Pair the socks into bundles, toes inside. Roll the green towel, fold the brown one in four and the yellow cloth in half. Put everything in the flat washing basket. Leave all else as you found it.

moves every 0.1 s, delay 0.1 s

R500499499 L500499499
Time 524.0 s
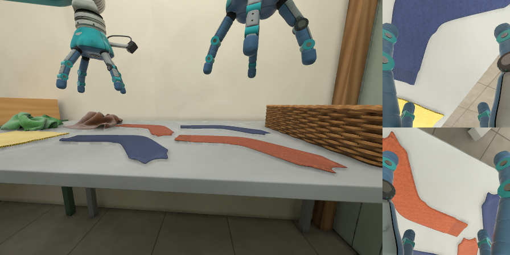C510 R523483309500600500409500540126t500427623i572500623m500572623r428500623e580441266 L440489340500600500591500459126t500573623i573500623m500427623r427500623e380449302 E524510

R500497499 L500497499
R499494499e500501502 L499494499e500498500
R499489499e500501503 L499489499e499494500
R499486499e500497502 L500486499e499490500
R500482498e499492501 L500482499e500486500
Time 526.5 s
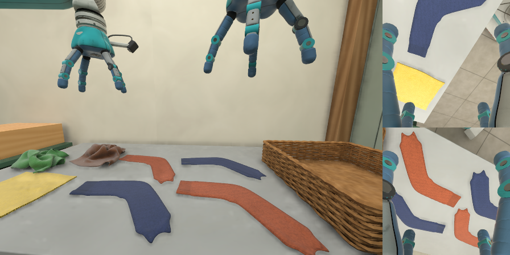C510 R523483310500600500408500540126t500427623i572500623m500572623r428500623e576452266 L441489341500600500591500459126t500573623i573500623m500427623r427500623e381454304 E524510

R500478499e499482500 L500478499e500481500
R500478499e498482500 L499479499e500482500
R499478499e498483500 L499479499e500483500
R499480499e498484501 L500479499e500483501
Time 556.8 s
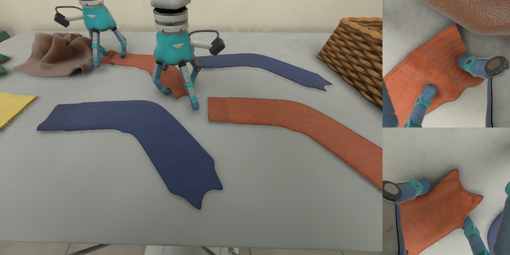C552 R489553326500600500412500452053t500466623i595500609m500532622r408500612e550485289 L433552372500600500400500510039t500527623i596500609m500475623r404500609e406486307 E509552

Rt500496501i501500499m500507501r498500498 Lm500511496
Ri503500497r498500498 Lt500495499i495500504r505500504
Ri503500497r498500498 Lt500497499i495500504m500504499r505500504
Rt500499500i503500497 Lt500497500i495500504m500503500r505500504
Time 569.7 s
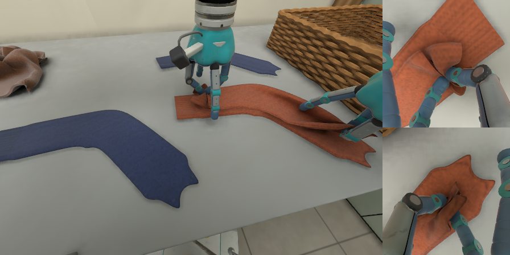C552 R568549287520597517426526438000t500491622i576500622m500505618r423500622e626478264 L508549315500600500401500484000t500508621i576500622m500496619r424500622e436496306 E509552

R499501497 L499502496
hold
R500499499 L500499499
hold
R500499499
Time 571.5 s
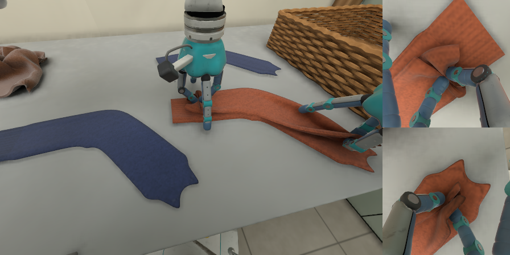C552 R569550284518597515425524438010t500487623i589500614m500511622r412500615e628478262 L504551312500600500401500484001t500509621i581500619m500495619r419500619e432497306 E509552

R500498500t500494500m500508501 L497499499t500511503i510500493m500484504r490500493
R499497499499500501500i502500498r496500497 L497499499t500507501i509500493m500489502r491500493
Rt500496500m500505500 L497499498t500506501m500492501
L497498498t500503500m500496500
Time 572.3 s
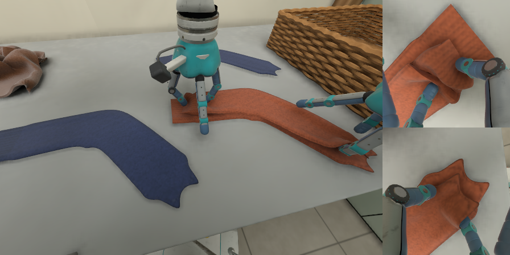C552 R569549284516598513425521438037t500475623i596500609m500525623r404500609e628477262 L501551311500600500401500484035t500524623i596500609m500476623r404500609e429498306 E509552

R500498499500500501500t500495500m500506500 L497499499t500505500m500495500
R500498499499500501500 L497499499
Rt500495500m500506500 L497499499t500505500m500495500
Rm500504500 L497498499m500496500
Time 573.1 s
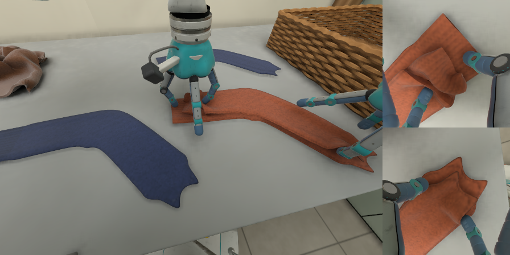C552 R568548284514598511424517437059t500464623i596500609m500536623r404500609e629476261 L499551311500600500401500484055t500534623i596500609m500466623r404500609e427498306 E509552

R490472504496500506500 L498471500
R489469505495500506500 L499468500e499482507
R489469505495500506500 L499468500
R489469505495500506500 L498468500
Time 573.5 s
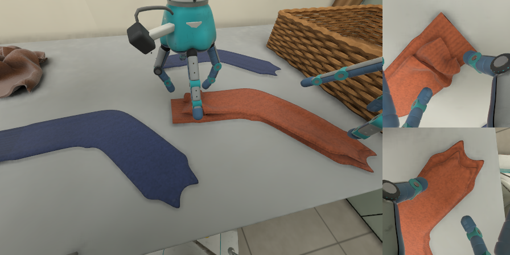C552 R564535286504600504423506436060t500463623i596500608m500536623r404500609e629468262 L498538311500600500401500484056t500535623i596500609m500466623r404500609e426491308 E509552

R492476504496500505500 L499475499
R496488501
L500497499
hold
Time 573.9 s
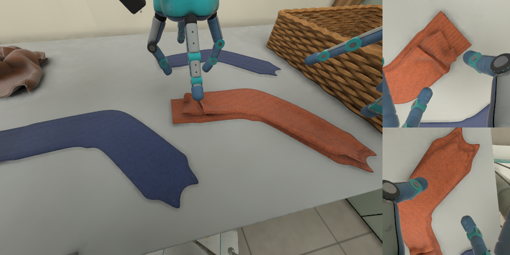C552 R561529287500600500423500436060t500463623i596500608m500536623r404500609e629465263 L497532311500600500401500484056t500535623i596500609m500466623r404500609e426488309 E509552

hold
R498498508500508500500t500499500m500501500 L497499508500495500500t500501500m500499500
R496498516500516500500t500498500m500502500 L494499516500490500500t500502500m500498500
R495498519500519500500 L493499519500488500500
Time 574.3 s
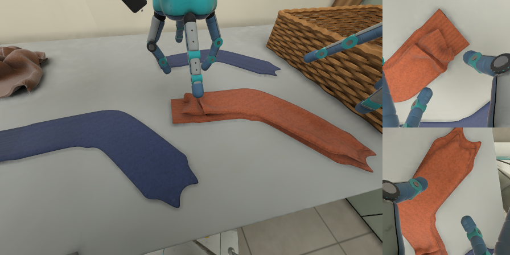C552 R560529291500600500416500445061t500463623i596500608m500537623r404500609e627466265 L496532314500600500403500477057t500535623i596500609m500465623r404500609e425487309 E509552

R496498518500519500500t500498500m500502500 L493498518501488500500t500502500m500497500
R496498517501519500500m500502500 L494498517501488500500
R495498517501519500500t500498500m500502500 L494499517500488500500t500502500m500497500
R495498518500518500500m500502500 L494499517500488500500m500498500
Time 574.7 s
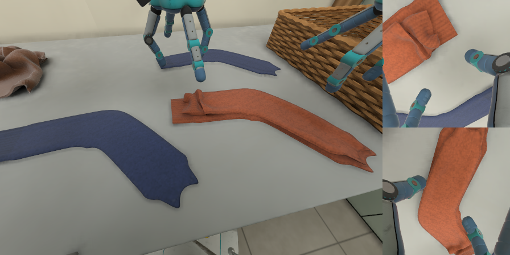C552 R558529299500600500404500472065t500461623i596500608m500539623r404500609e624467269 L493532322500600500409500459062t500537623i596500609m500462623r404500609e423487309 E509552

R496498517500518500500t500498500m500502500 L494499517500488500500t500502500m500498500
R496498516500519500500m500502500 L494499516501489500500
R496498516501519500500t500498500m500502500 L494499515501489500500t500502500m500498500
R496498516501519500500 L494499515500488500500t500502500
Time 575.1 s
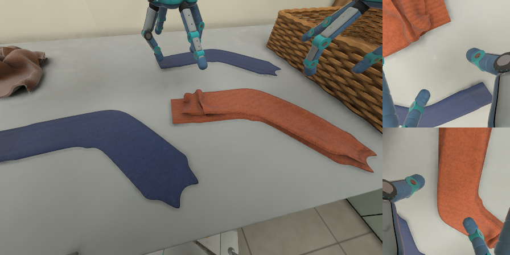C552 R557528306500600500400500496068t500459623i596500608m500541623r404500609e621468271 L491532329500600500416500446065t500539623i596500609m500461623r404500609e422487309 E509552

R496498515500519500500t500498500m500502500e490498509 L494499515500488500500t500502500m500498500
R496498515500518500500 L494498515500488500500t500502500m500498500
R496498515501518500500t500498500m500502500 L494498515501488500500t500502500m500498500
R496498514501519500500m500502500 L495498514501488500500m500498500
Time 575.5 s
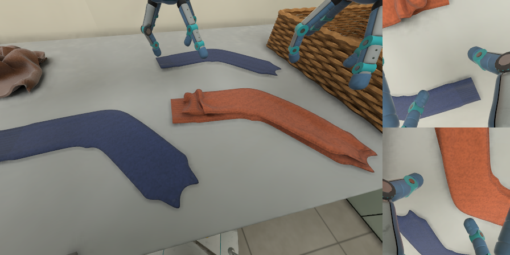C552 R555528313500600500403500524072t500457623i596500608m500542623r404500609e617467275 L489531336500600500427500431069t500541623i596500609m500459623r404500609e422486310 E509552

R497498514500519500500t500498500m500502500 L495499513500489500500t500502500m500498500
R497498514500518500500 L495499512500489500500m500498500
R497499514500518500500t500498500m500502500 L495499512500488500500t500502500m500497500
R496499513501519500500 L496498512501488500500m500498500
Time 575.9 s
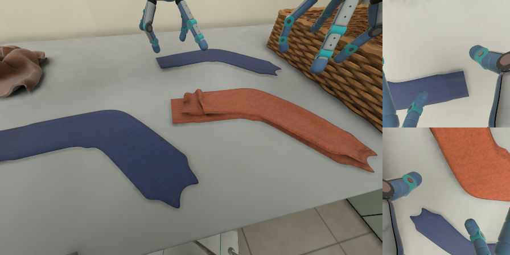C552 R554528320500600500415500553076t500455623i596500608m500544623r404500609e613469278 L486532342500600499442500418074t500543623i596500609m500457623r404500609e422486310 E509552

R496498513501519500500t500498500m500502500 L496498512501489500500t500502500m500498500
R497498513500519500500m500502500 L495499512500489500500
R497499512500519500500m500502500 L495499511500488500500t500502500m500498500
R497499512500518500500t500499500m500502500 L496499510501488500500t500502500
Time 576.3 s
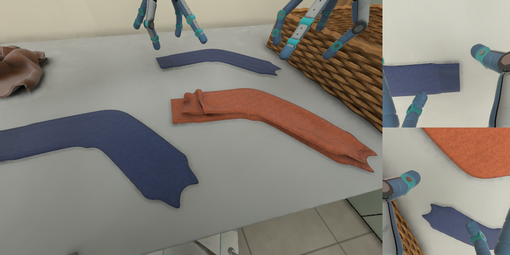C552 R552528326500600500434500575080t500453623i596500608m500546623r404500609e609469281 L484532348500600500457500410077t500545623i596500609m500455623r404500609e423485310 E509552

R497498512501518500500t500498500m500502500 L497498510501488500500t500502500m500497500
R497498511501519500500 L497499510500488500500t500502500m500498500
R497498511500519500500t500498500m500502500 L496499509500489500500t500502500m500498500
R497498511500518500500 L496499508500489500500
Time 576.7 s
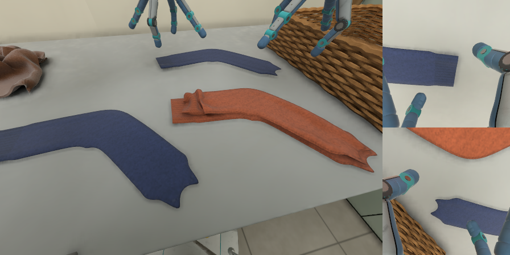C552 R551528331500600500458500591083t500451623i596500608m500548623r404500609e605470283 L483532353500600500474500403082t500548623i596500609m500453623r404500609e425485310 E509552

R497498510500518500500t500498500m500502500e491498505 L496499508500488500500t500502500m500498500
R498499509501519499500e491498505 L497499508501488500500m500498500
R498499509501519499500t500498500m500502500e492499504 L497499508501488500500t500502500m500497500
R497499509500519500500m500502500 L497499507500488500500
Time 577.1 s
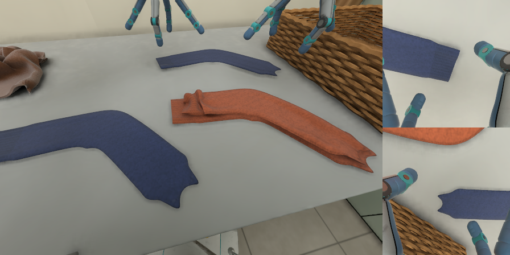C552 R550528335501600500481500598086t500450623i596500608m500549623r404500609e602470285 L482532356500600500489500401085t500549623i596500609m500451623r404500609e426485310 E509552

R497498509500519500500m500502500 L497499506500489500500t500502500m500498500
R498498509500518500500t500499500 L497499506500489500500
R498498509501518500500t500498500m500502500 L498498505501488500500t500502500m500498500
R498499508501519500500 L498498505501488500500
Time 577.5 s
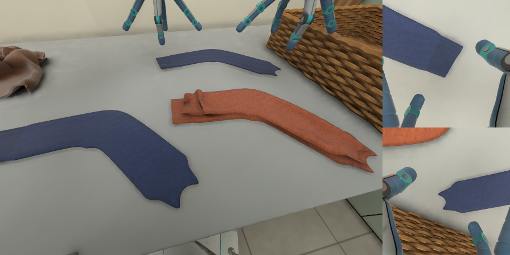C552 R549528340500600500513500599090t500448623i596500608m500551623r404500609e597470287 L480532360500600500509500400089t500551623i596500609m500449623r404500609e427484310 E509552

R498499507501519500500t500498500m500502500 L498499505500488500500t500502500m500497500
R498498507500518500500m500502500 L498499504500489500500m500498500
R497498507500518500500t500498500m500502500 L498499503500489500500t500502500m500498500
R498498507500519500500 L498499503500488500500
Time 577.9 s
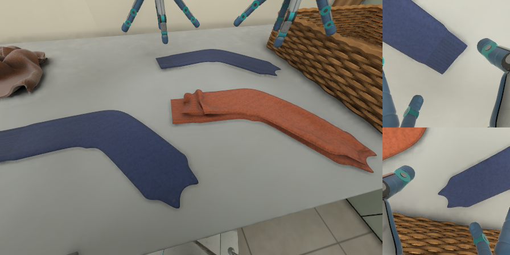C552 R548528344500600500540500592094t500446623i596500608m500553623r404500609e594471288 L479533362500600500527500404094t500553623i596500609m500447623r404500609e429484310 E509552

R498499506501518500500 L499499502500489500500
R499501506501511500500 L499500502501493500500m500499500
R500502506 L498502502
R501505506500500500500 L498505501
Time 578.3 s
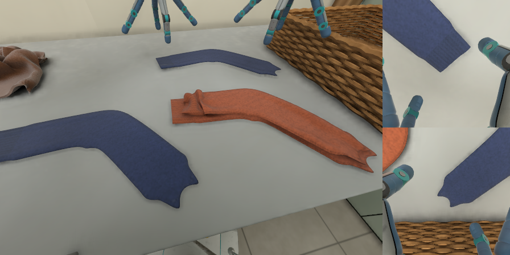C552 R547529347500600500555500583096t500445623i596500608m500554623r404500609e591472289 L479533363500600500537500407095t500554623i596500609m500446623r404500609e429485310 E509552

R502509505 L499507501
R503512505 L499509501
R504514506 L499511501
R504516506 L499513501
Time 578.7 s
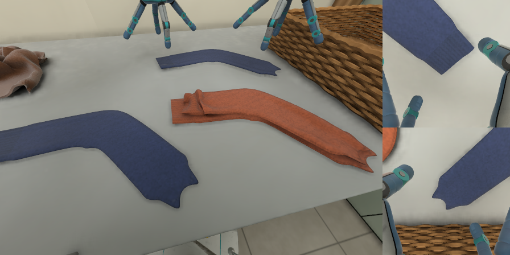C552 R548533349500600500555500583096t500445623i596500608m500554623r404500609e589473289 L479537364500600500537500407095t500554623i596500609m500446623r404500609e430486310 E509552

R505518506 L499514501
R506520505 L499514501
R506520505 L499515501
R507520505 L499516500
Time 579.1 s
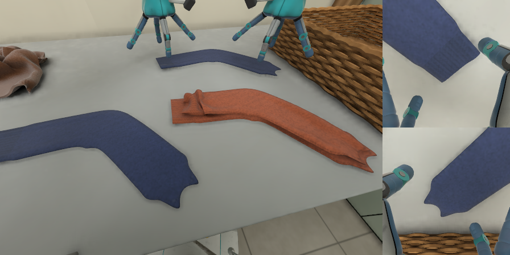C552 R551542352500600500555500583096t500445623i596500608m500554623r404500609e586478289 L478544365500600500537500407095t500554623i596500609m500446623r404500609e431488309 E509552

R506521505 L499517500e504504499
R507522504 L500517500
R506520503 L500514500
R504511502 L499508499
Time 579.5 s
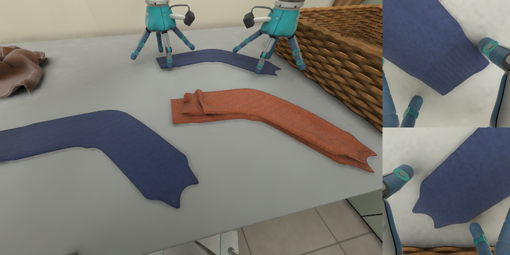C552 R553552355500600500555500583096t500445623i596500608m500554623r404500609e582483289 L478552365500600500537500407095t500554623i596500609m500446623r404500609e433490308 E509552

R501502500
Rm500501500 L500500499
hold
Rt500506500m500496500 Lt500496500m500505500
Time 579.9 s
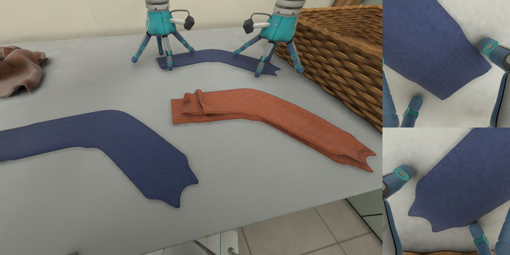C552 R554553355500600501555499583096t500445623i596500608m500554623r404500609e581484289 L478553365500600500537500407096t500554623i596500609m500445623r404500609e434491308 E509552

Rm500495500 Lt500495500
Rm500494500 L500501500
Lm500506500
Rm500494500 Lm500506500
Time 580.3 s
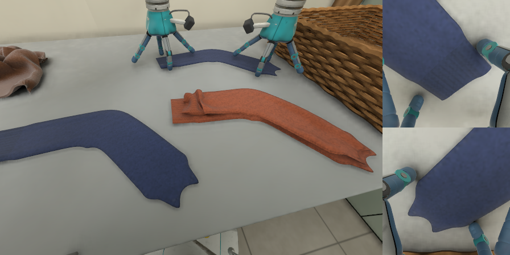C552 R554553355500600501555499583089t500449623i596500608m500551623r404500609e581484289 L478553365500600500537500407091t500552623i596500609m500448623r404500609e434491308 E509552

Rm500494501 Lt500497500
Rt500498501 Lt500501500m500506500
Rm500494501 Lm500506501
Rt500498500 Lm500506501
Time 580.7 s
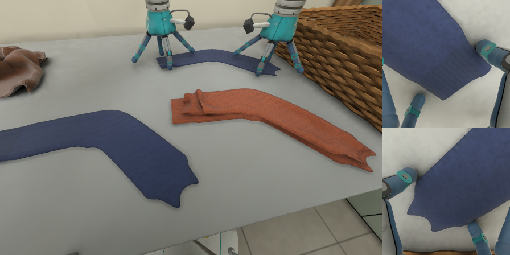C552 R554553356500600501555499583087t500449623i596500608m500549623r404500609e581484289 L478553365500600500537500407087t500552623i596500609m500452622r404500609e434491308 E509552

Rm500495500 Lm500506500
hold
Rm500495500 L500501498m500505500
Rm500495500 L500500498m500505500
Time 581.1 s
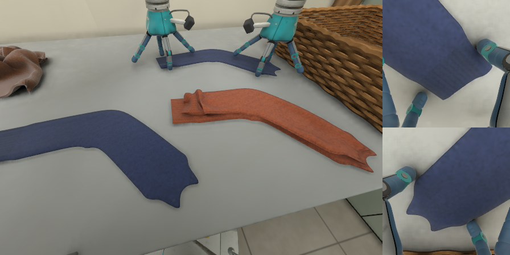C552 R554553356500600501555499583087t500448623i596500608m500548623r404500609e581484289 L478553366500600501537500407083t500552623i596500609m500456623r404500609e434491308 E509552

R499500499m500495500
Lm500505500
R499499498t500507500m500492500 Lm500505500
Rt500519498i496500503m500477496r502500502 L500499499
